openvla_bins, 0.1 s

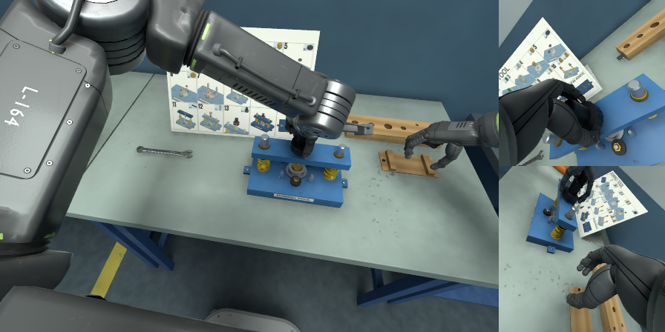R 386 -15 527, 0 59 81, -74 -54 40, 40, tips 12 13 105, 20 65 105, 5 66 105, -8 34 56, -18 33 50. L 125 -54 543, 0 60 80, -1 80 -59, 55, tips 13 -5 105, 20 -72 105, 5 -73 106, -8 -34 56, -18 -33 50. Base. Head 9 53. Camera 547, 0 -60 -80

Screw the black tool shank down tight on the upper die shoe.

128 128 128 128 128 128 128 128 128 128 128 128 128 128 128 128 128 128 128 128 128 128 128 128 128 128 128 128 104 127 126 128 128 130 128 128 130 128 128 128 128 128 128 128 128 128 128 128 128
